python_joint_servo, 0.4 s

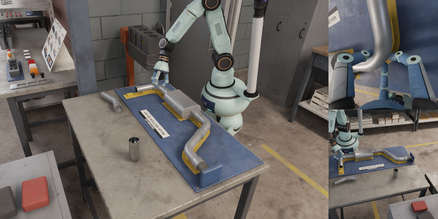R joints 27 5 132 60 36 58, 380 -77 36, 38 30 -88, -61 -63 -48, 31, tips 0 -34 146, 16 12 142, -13 12 142. Torso joints 194. Base. Camera 1057 1158 748, -43 -73 -53, -87 49 4
arm.servo_j([0.465, 0.094, 2.295, 1.052, 0.621, 1.016])
arm.gripper.move(0.031)
arm.move_thumb(0.000, -0.034, 0.146)
arm.move_index(0.016, 0.012, 0.142)
arm.move_middle(-0.013, 0.012, 0.142)
torso.move(0.194)
base.move(0.000, 0.000, 0.000)

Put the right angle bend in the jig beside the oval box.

arm.servo_j([0.447, 0.090, 2.301, 1.065, 0.614, 1.015])
arm.gripper.move(0.016)
arm.move_thumb(0.000, 0.001, 0.128)
arm.move_index(0.013, -0.011, 0.135)
arm.move_middle(-0.015, -0.010, 0.137)
